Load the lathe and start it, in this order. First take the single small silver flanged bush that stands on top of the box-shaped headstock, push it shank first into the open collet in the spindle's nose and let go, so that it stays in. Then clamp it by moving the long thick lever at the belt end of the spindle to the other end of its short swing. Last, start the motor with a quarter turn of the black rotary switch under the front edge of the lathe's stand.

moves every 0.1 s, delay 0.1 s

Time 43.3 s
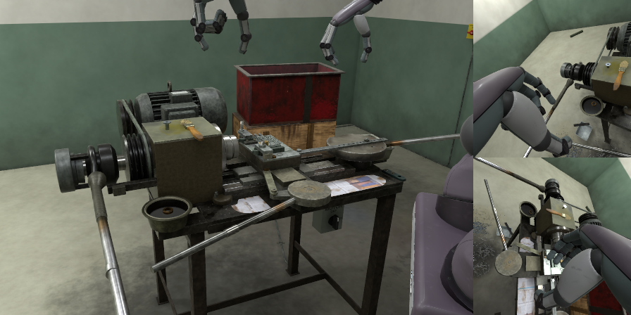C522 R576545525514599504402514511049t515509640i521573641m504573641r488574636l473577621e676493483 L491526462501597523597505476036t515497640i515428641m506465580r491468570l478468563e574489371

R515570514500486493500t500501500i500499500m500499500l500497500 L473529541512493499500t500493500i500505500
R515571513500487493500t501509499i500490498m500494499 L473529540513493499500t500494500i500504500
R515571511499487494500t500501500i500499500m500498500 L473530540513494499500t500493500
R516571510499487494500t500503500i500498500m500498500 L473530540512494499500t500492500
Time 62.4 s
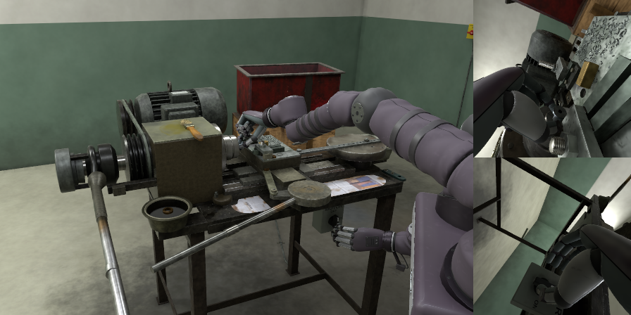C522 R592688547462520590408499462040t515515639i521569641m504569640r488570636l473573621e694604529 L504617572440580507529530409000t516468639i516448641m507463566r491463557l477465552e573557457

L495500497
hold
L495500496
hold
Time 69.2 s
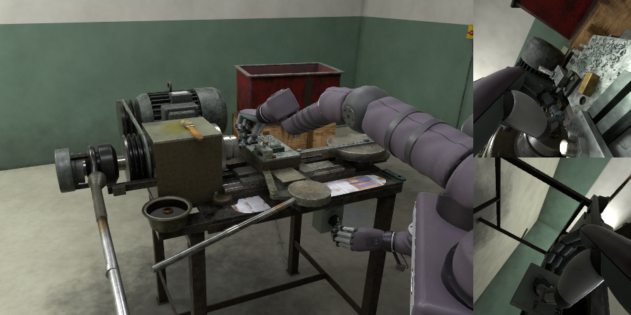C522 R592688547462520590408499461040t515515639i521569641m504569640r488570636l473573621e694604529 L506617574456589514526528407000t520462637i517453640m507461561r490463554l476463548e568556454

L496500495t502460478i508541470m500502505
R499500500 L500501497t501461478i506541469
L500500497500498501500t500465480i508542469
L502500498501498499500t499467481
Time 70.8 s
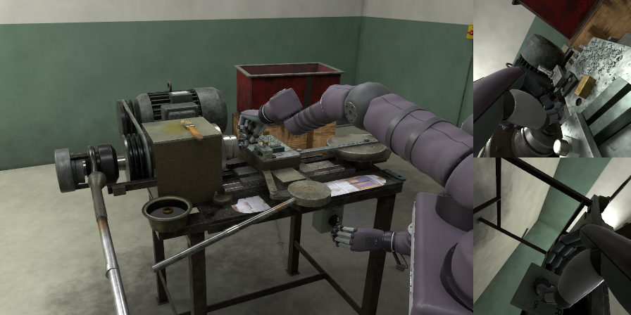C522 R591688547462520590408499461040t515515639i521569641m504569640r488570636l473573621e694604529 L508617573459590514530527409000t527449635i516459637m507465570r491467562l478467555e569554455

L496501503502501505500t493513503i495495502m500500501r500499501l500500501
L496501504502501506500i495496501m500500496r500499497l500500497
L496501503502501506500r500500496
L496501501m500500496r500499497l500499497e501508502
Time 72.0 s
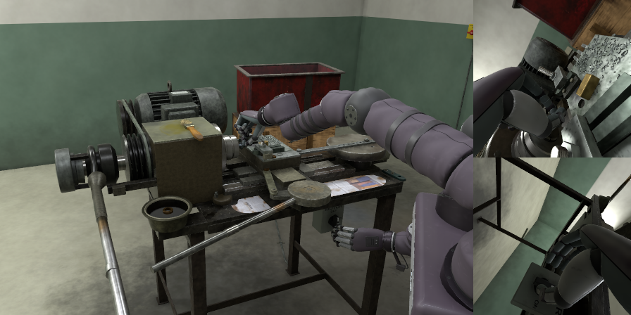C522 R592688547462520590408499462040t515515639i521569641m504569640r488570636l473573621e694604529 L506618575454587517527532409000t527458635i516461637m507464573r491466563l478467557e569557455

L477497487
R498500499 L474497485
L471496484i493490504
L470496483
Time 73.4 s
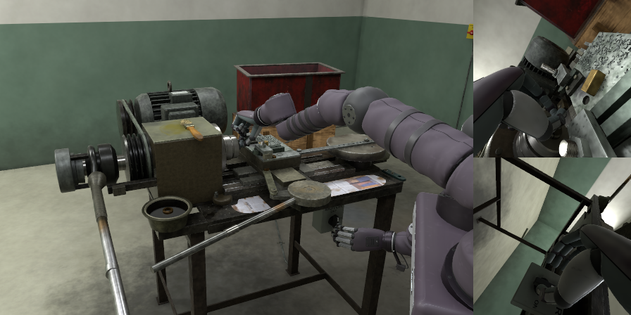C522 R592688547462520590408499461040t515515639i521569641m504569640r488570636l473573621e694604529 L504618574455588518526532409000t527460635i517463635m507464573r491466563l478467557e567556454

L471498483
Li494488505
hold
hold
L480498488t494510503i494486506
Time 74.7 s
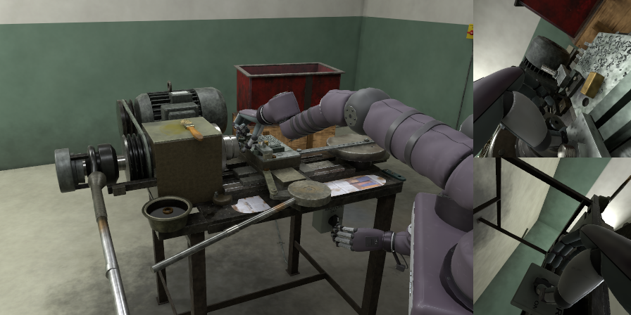C522 R592688547462520590408499462040t515515639i521569641m504569640r488570636l473573621e694603529 L506615575453587516527532409028t517487639i511425642m506465579r491468570l478468562e570556455

L507471494t499498500i501505499m500500501
R498499499 L503477493t499498500i501504499
L500487494m501500501
R498500499 L499495495
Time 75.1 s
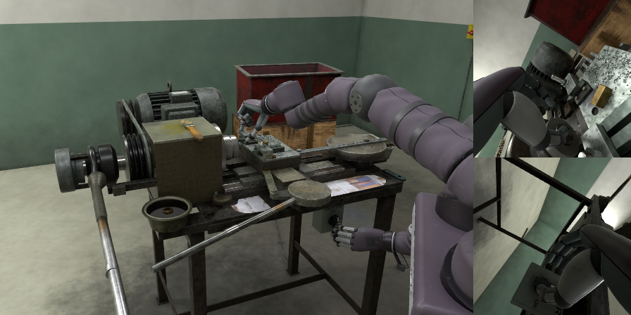C522 R592688547462520590408499462040t515515639i521569641m504569640r488570636l473573621e694603529 L508608574453587516527532409023t516485639i512429641m506465580r491468570l478468562e571549454

Lt499499500
L499499497i501501500
hold
L499501498499499499500t500490500i502513500
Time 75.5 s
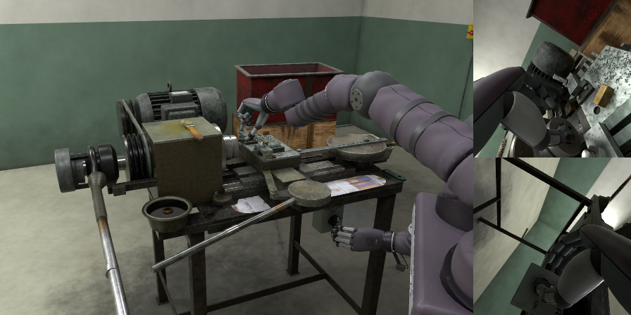C522 R591688547462520590408499461040t515515639i521569641m504569640r488570636l473573621e694604529 L508607574453587516527532409022t515484639i513430641m507465580r491468570l478468562e571548454

L499504496498499497500i501513500
L498509494496498495500t500490500i501507499
L497515493495497494500t500499500i501505498m499500499
L497519492495497494500t501485496i502519492m500500497r500500498l500500498
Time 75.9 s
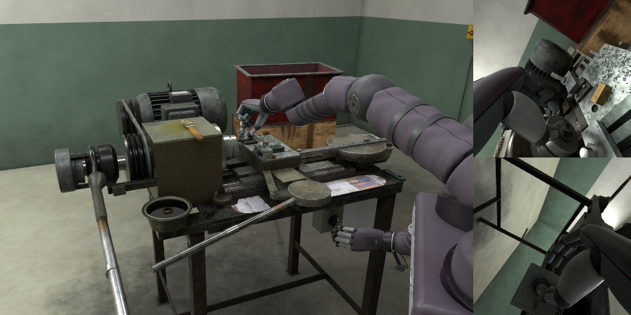C522 R591688547462520590408499461040t515515639i521569641m504569640r488570636l473573621e693604529 L507610572456589512530528409006t516474639i515442640m507465580r491468570l478468562e569551454

L498521493495498494500t500498501i500502501m499500500r500500501l500500501
L498518494t500499500i500499501m500500501r500500501l500500501
L499515495t501486496i502511495m500499499r500500498l500500499
L499511495t499502500i499496501m500500501r499500500l500501500
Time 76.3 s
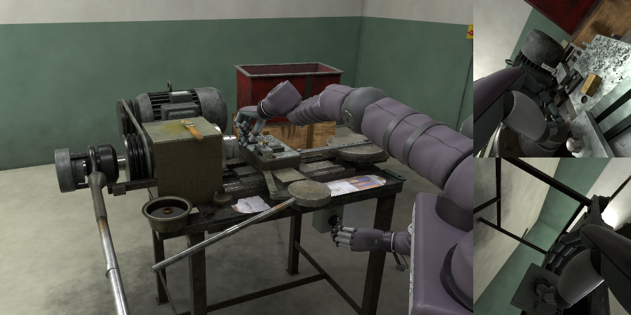C522 R591688547462520590408499461040t515515639i521569641m504569640r488570636l473573621e693604529 L507616571461592508533522408000t516467638i516450638m507465579r491468570l478468562e567557455

L500507495m500500501r500500501l500500501
L501504495t499507502r500500502l500500501
hold
hold
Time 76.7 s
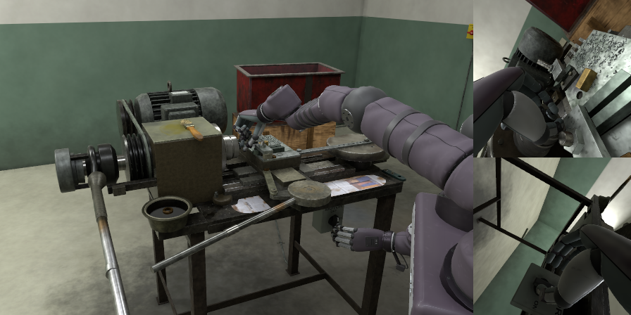C522 R591688547462520590408499461040t515515639i521569641m504569640r488570636l473573621e693604529 L507618570460592508533522408002t515471639i515444640m507465580r491468570l478468563e567555454

hold
hold
L499499498
L497499497
L496499496
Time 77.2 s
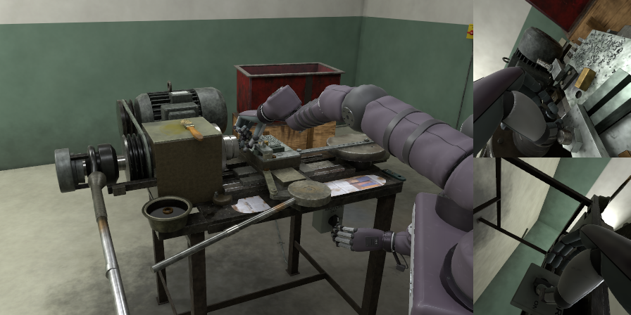C522 R591688547462520590408499461040t515515639i521569641m504569640r488570636l473573621e693604529 L507618570461592508533522408002t515471639i514444640m507465580r491468570l478468562e567555454

L494500496
L493499495
L490499494500499500500
L487499492
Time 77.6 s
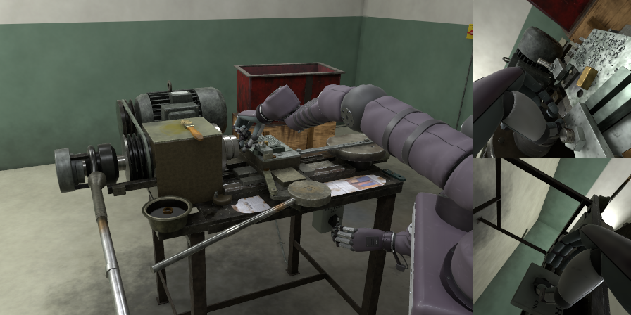C522 R592688547462520590408499462040t515515639i521569641m504569640r488570636l473573621e694604529 L506618570461592508533522408002t515471639i515445640m507465580r491468570l478468562e567555454

L485498491
L483498490
L480498489
L478498488i498499501
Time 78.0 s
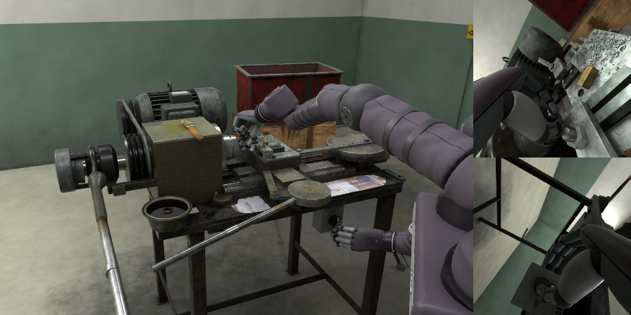C522 R592688547462520590408499462040t515515639i521569641m504569640r488570636l473573621e694604529 L506618569462592509532522408001t515471639i516445640m507465580r491468570l478468562e566554453

L476497487
L476498487
L476498487
hold
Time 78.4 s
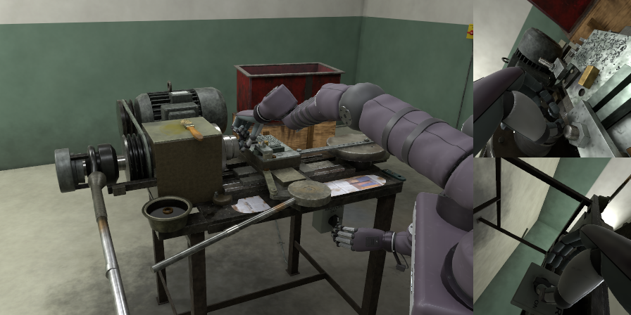C522 R592688547462520590408499461040t515515639i521569641m504569640r488570636l473573621e694604529 L506618569463592510531522408001t515471639i517446640m507465580r491468570l478468562e565554453

Li497498502
hold
Li496497501
Li495497501
hold
R500500500 L480499490
L485499492i495497501
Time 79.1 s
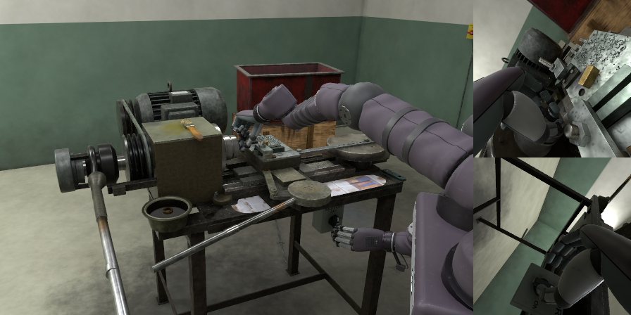C522 R591688547462520590408499461040t515515639i521569641m504569640r488570636l473573621e693604529 L506618569463593510531522408001t515471639i517445641m507465580r491468570l478468562e565553452

L490500494i494497501
L495501496
L498500498i494497501
R499499500 L500499500
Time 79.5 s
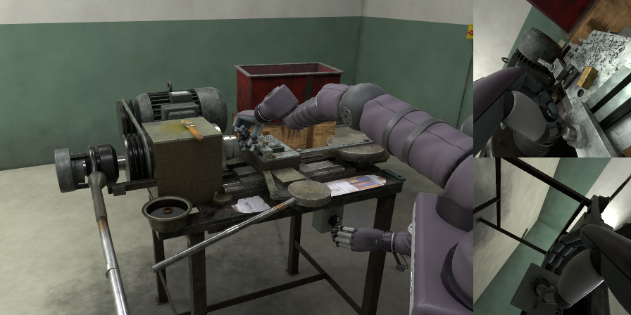C522 R591688547462520590408499461040t515515639i521569641m504569640r488570636l473573621e693604529 L506618569462592509532522408001t515471639i514445641m507465580r491468570l478468562e566554453

L500496502i496497501
R500499500 L501492503
L503486504i497496501
L504482502
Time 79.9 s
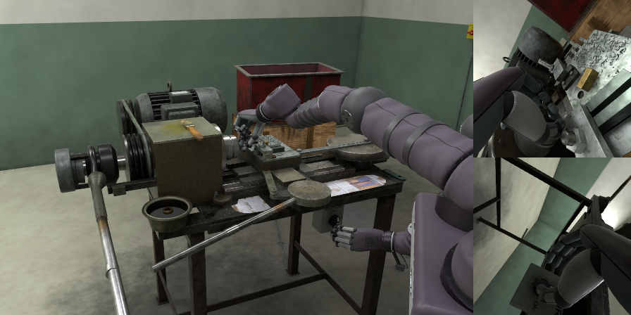C522 R591688547462520590408500461040t515515639i521569641m504569640r488570636l473573621e693603529 L507616570461592507534522408002t515471639i514443642m507465580r491468570l478468562e568557454

L506478500i499500499
L507474497i501502499m499500500
L506476496i502502499
R499500499
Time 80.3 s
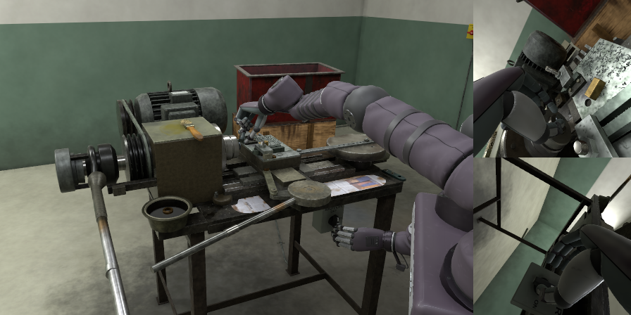C522 R592688547462520590408499462040t515515639i521569641m504569640r488570636l473573621e694603529 L509610571461592507534522408002t515471639i514443641m506465580r491468570l478468562e569552454

R498500499 L501493496
hold
hold
L500500498
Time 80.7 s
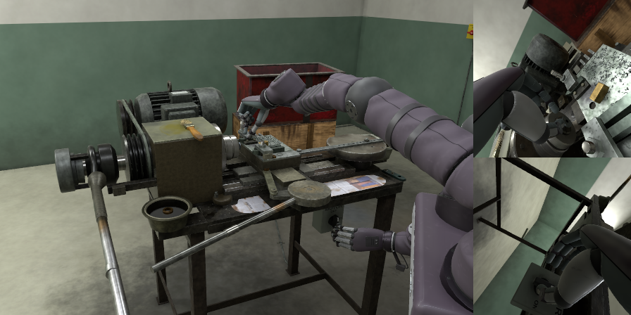C522 R591688547462520590408499462040t515515639i521569641m504569640r488570636l473573621e693604529 L509607571461592507534522408002t515471639i516444641m506465580r491468570l478468562e569550454

L501496497t500506500i499494500
L505479490501497499500t500515500i499485500
L509459481502494498500e503452484
L508447467504489496500i500492500m501500500
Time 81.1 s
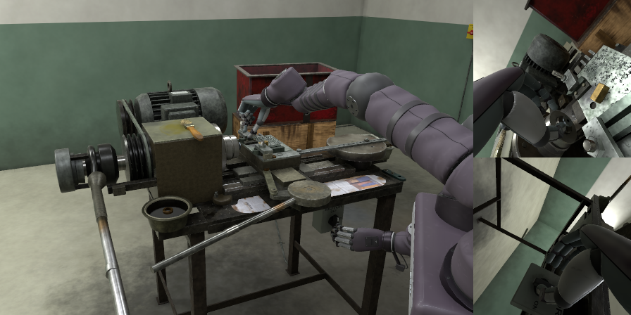C522 R591688547462520590408499461040t515515639i521569641m504569640r488570636l473573621e693604529 L511602569461592507536522409020t515483639i515432641m506465580r491468570l478468562e569544452

L504448454505484495500
L497458445505480494500
L491468440506477493500
L486477438506476493500
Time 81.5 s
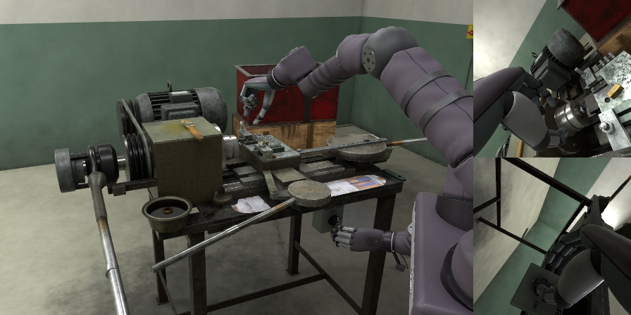C522 R591688547462520590408499461040t515515639i521569641m504569640r488570636l473573621e693604529 L511587554465594506554525420024t515487639i515430641m507465580r491468570l478468562e573521441

L482482436506476492500
L479487434506476493500
L476491431506477493500
L474495430505478493500e501472465
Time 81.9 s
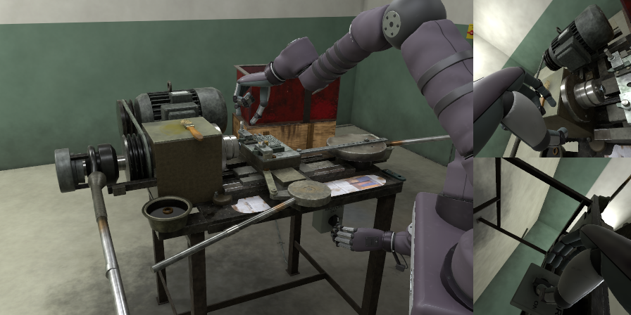C522 R591688547462520590408499461040t515515639i521569641m504569640r488570636l473573621e693604529 L506582533471596505575525439024t515487639i515430641m507465580r491468570l478468562e576508430

L472497429505480494500e497475465
L470500429505481494500e496478466
L470502429504482494500
L470503430504483495500
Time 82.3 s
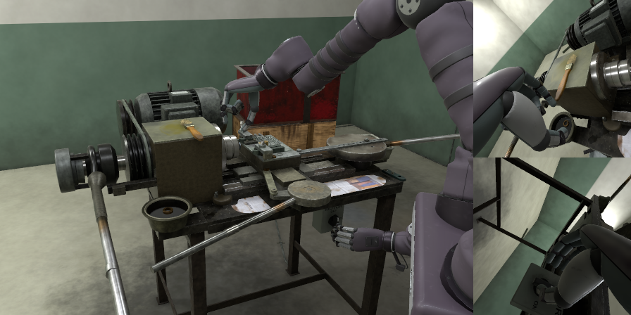C522 R591688547462520590408499461040t515515639i521569641m504569640r488570636l473573621e693603529 L498582510477597505588523458024t515487639i515430641m507465580r491468570l478468562e576500418

L469504431504484495500
L468505431504485495500
L468506431504486495500
L468508431503486495500
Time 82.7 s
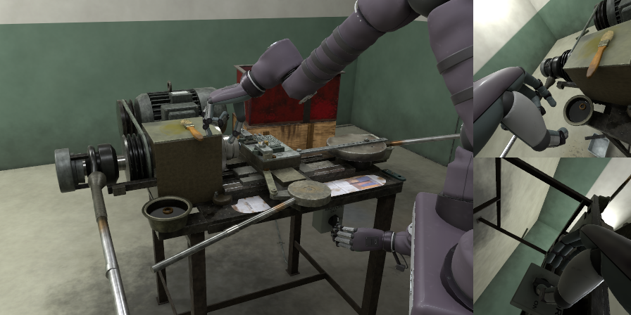C522 R591688547462520590408499461040t515515639i521569641m504569640r488570636l473573621e693603529 L488583488481598506595520475024t515487639i515430641m507465580r491468570l478468562e574495408

L468508431503486496500
R500500500 L468508431503486496500
L467509431504487496500
L467509432504487496500
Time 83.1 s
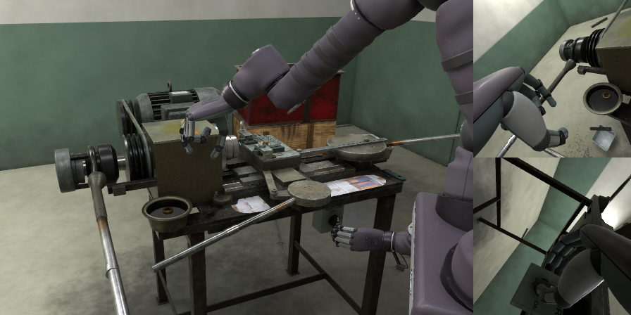C522 R591688547462520590408499461040t515515639i521569641m504569640r488570636l473573621e693603529 L479585467485598508598516490024t515487639i515430641m507465580r491468570l478468562e572493399

L467510431504487496500
L467510432503487496500
L467511432503487496500
L467512432503488496500
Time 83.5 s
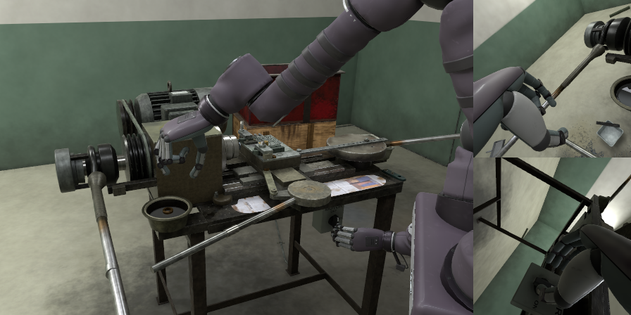C522 R591688547462520590408499461040t515515639i521569641m504569640r488570636l473573621e693603529 L467589442488599510599511507024t515487639i515430641m507465580r491468570l478468562e568492391

L468514432503487496500
L468515432504487496500
L468516433504487497500
L468520433504487497500
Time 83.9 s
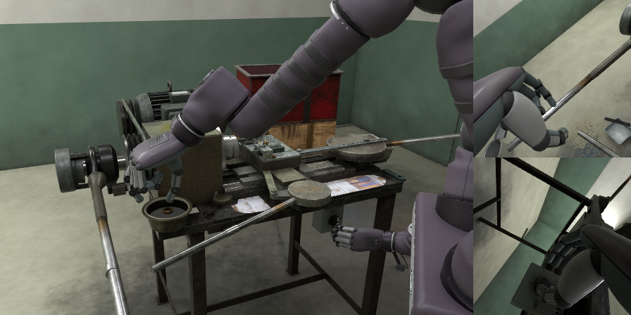C522 R591688547462520590408499461040t515515639i521569641m504569640r488570636l473573621e693603529 L459593423490599512598507519024t515487639i515430641m507465580r491468570l478468562e563494386

L469524436503487496500
L471533441503488496500
L475541449503489497500
L482545464502492498500
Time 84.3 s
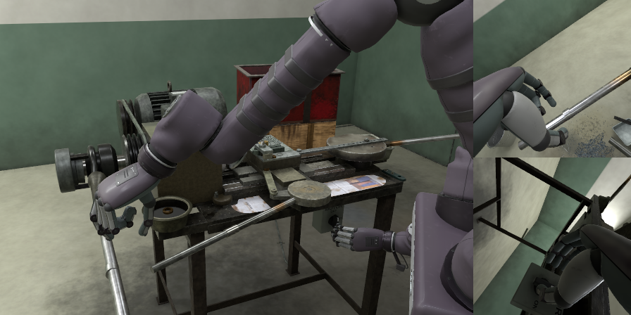C522 R591688547462520590408499461040t515515639i521569641m504569640r488570636l473573621e693603529 L450603404493599515594502533024t515487639i515430641m507465580r491468570l478468562e556498386

L489545479502494499500e477520518
L495541491501496499500e478517500
L499536495501497499500e479514485
L500525498e485509482
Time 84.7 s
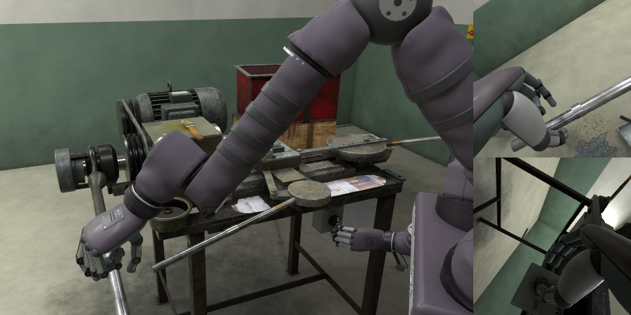C522 R591688547462520590408499461040t515515639i521569641m504569640r488570636l473573621e693603529 L448616399493599516592500538024t515487639i515430641m507465580r491468570l478468562e548504388

R500499499 L499514499e491505488
Le497502494
hold
hold
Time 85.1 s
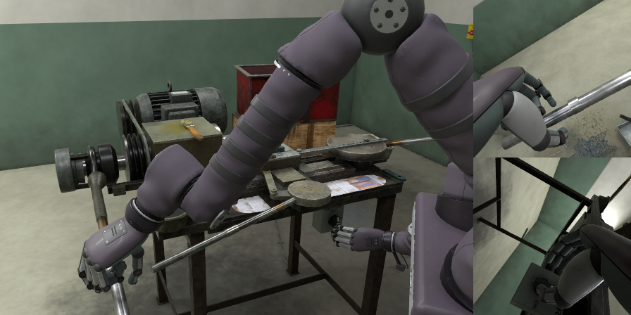C522 R592688547462520590408499461040t515515639i521569641m504569640r488570636l473573621e693603529 L447620399493598516592500539024t515487639i515430641m507465580r491468570l478468562e546506385

L500500499
Lt500492500i500508500
Lt500496500i500504499
L501500500t501485498i501514496m500500497r500500497l500500498
L503501501500499500500t500496500i500505500m499500500r500500499l500500501
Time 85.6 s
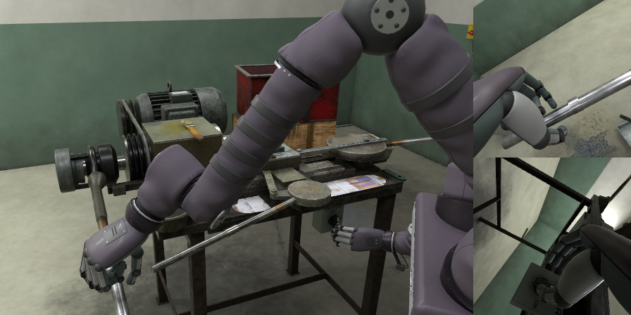C522 R592688547462520590408499461040t515515639i521569641m504569640r488570636l473573621e693603529 L448620399493598516592500539016t515481639i515435640m507465580r491468570l478468562e546506385

L507501502i500502501r500500501l500500501
L515501506500497500500r500500502
L524501510500495500500t501488497i502513495m500500498r500500498l500500498
L534501515500493499500t502476493i503527489m501500496r500500496l500500497
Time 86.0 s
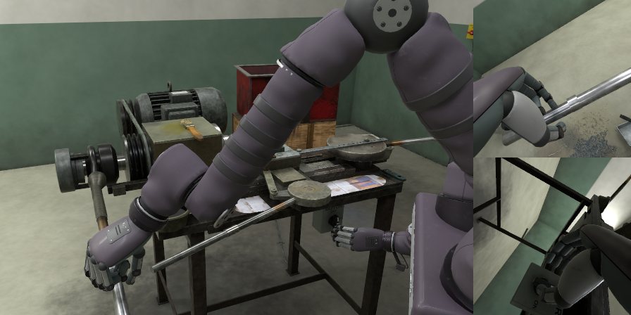C522 R591688547462520590408500461040t515515639i521569641m504569640r488570636l473573621e693603529 L450619400492598516591501541013t515477639i515434642m506465580r491468570l478468563e548504384

L543502520500493499500t503472490i504536483l500500497
L549502524500492499500t502482494i504536484m500500496r500500496l500499497
L548501524500492499500t502481493i504537483m500500496l500499497e521486509
L539501520500493499500i506535485m500500496r500499496l500499497e518489510
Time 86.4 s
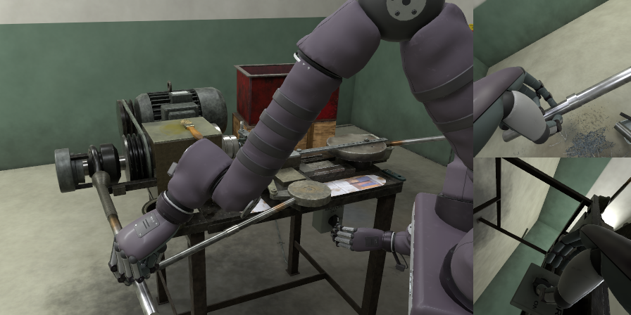C522 R591688547462520590408499462040t515515639i521569641m504569640r488570636l473573621e693603529 L462619406491598515588500548001t515467637i513437640m507465575r491468565l478468559e554499385

R499500499 L528501514500494500500t503476491i506531486m500500496r500499497l500499497e513492509
L514502507500496500500t503476492i505525489m500500496r500499497l500499497
L505502502t502479494i505522491m500500496r500499497l500499497
Lt501484495i504520492m500499497r500499497l500499497
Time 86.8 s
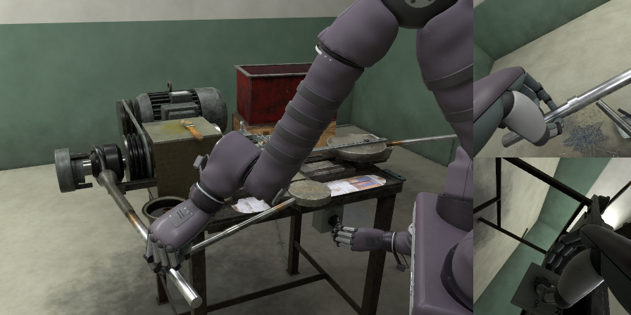C522 R591688547462520590408499461040t515515639i521569641m504569640r488570636l473573621e693603529 L471619411490598515585500553002t516469637i515439641m507465569r491467561l478466555e557497387

Lt500487496i502519492r500499498
Lt499489497i500518493m500498498r500498498l499499499
Rt500501500i500499500m500499500r500499500l500499500 Lt500488497i501517494l499499499
R500499501t500505500i500495500m500495500r500495500l500495500 L499501500t500494499i501509498m500499500r500499500
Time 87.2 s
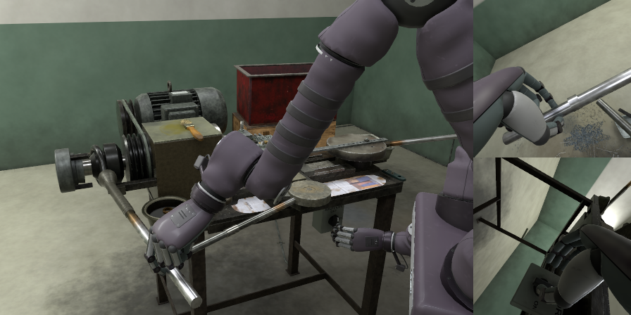C522 R591688547462520590408499461040t515515639i521569641m504569640r488570636l473573621e693603529 L471619411490598515584500554003t516469637i515437641m507463566r491464558l477465552e557497388

R501499503 L497501498500501500500t501500500i502500500m500501501r500501501l501501500
R500499506t500505500i500495500m500495500r500495500l500495500 L495501497t501502500i501498500l501501501
R498500509t500504500i500495500m500495500r500495500l500495500 L494500497500501500500t501504500i501496500
R495500512t500504500 L495496497t500513500i500490499m500501504r500502503l500501503
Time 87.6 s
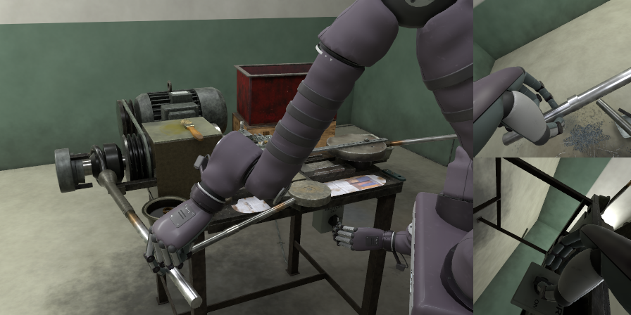C522 R592688548462520590408499461029t515520639i521564641m504564640r488565636l473567621e693603530 L471619411491598515585500553007t516472638i516436642m507464567r491465559l478466552e557498387

R493500515t500504499i500497499m500499499 L497492498t499515501i499494499m500501507r500502507l500502506
R493499516t501518495i499490496m500495498e496499504 L499482499t499514501m500502509r500503508
R493499517t500506499i500496499m500498500 L499472500t499506501i499501500m500500508r500501507l500501506
R493499515t501513497i500493498m500495499 L499461499t500500501r500500504l500501504
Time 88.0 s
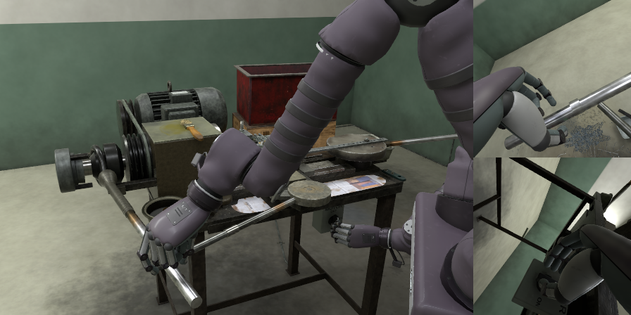C522 R590688553462520590408499461010t515532637i520555638m504559639r488561636l473564621e692602531 L470616410491598515585500553025t516488639i515429641m507466575r491468566l478468558e559496386

R494499513t499490503i501506502m500502501 L499453499m500499503r500500503
R495499511i500506502 L500455499t500499500l500500502
R495499510t499488503 L500463499r500500501
L500476500
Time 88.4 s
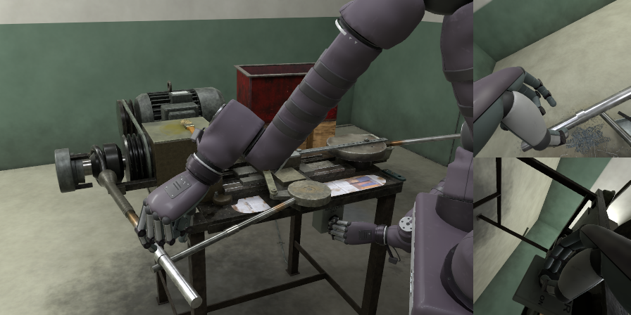C522 R588688557462520590408499461019t515525639i521560640m504560640r488561636l473564621e690602532 L470602410490598515585500553024t515487640i515429641m507465579r491468570l478468562e566492379

R498500502t500499500
hold
L499499499
hold
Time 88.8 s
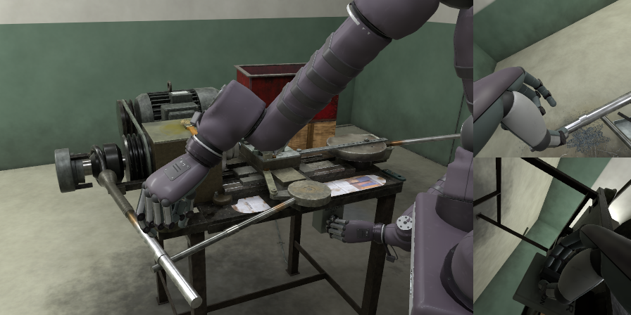C522 R588688558462520590408499461022t515523640i521560641m504560640r488561636l473564621e690602533 L470597410491598515585500553025t515487639i515429641m507465579r491468570l478468563e567491378

Rm500501501
hold
hold
L498501500
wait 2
Rm500502501
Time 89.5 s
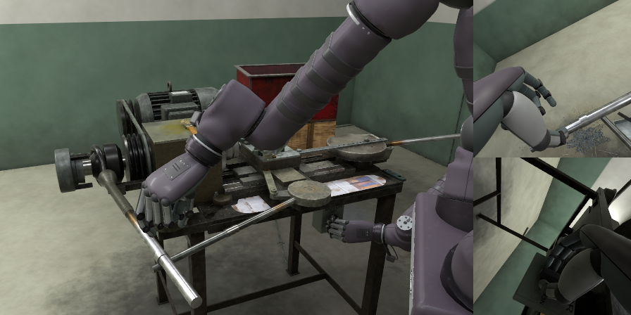C522 R588688558462520590408499461022t515523640i521560641m504560640r488561636l473564621e690602533 L470597411491598515585500553025t515487639i515429641m507465579r491468570l478468563e567491378

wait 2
R499500500499500501500t500505500i500495500m500496500r500495500l500495500
R499500500499500502500m500495500
R499500500498500504500t500505500i500495500m500495500r500495500l500495500
R499500500497500507500t500504500i500495500m500495500r500495500l500495500
